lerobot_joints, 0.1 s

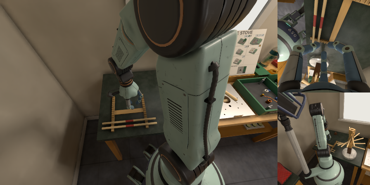R joints 18 3 129 -2 48 47, 264 -110 147, -18 -3 -98, 45 -89 -6, 25, tips 0 -20 146, 18 11 147, -17 10 146. Torso joints 220. Base. Head -52 51. Camera 22 150 682, 39 -49 -78, -79 -62 0
{"j1.pos": 17.7, "j2.pos": 2.5, "j3.pos": 129.5, "j4.pos": -2.4, "j5.pos": 47.9, "j6.pos": 46.8, "grip.pos": 18, "thumb_x.pos": 0.0, "thumb_y.pos": -20.4, "thumb_z.pos": 146.5, "index_x.pos": 17.8, "index_y.pos": 10.6, "index_z.pos": 146.7, "middle_x.pos": -17.5, "middle_y.pos": 10.5, "middle_z.pos": 146.3, "t1.pos": 219.6, "forward.pos": 0.0, "left.pos": 0.0, "turn_left.pos": 0.0, "pan.pos": -51.9, "tilt.pos": 51.1}

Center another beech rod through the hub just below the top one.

{"j1.pos": 10.4, "j2.pos": 7.1, "j3.pos": 130.8, "j4.pos": -4.8, "j5.pos": 40.7, "j6.pos": 49.8, "grip.pos": 18, "thumb_x.pos": 0.0, "thumb_y.pos": -20.3, "thumb_z.pos": 146.5, "index_x.pos": 17.8, "index_y.pos": 10.7, "index_z.pos": 146.7, "middle_x.pos": -17.4, "middle_y.pos": 10.5, "middle_z.pos": 146.3, "t1.pos": 219.6, "forward.pos": 0.0, "left.pos": 0.0, "turn_left.pos": 0.0, "pan.pos": -51.9, "tilt.pos": 51.1}
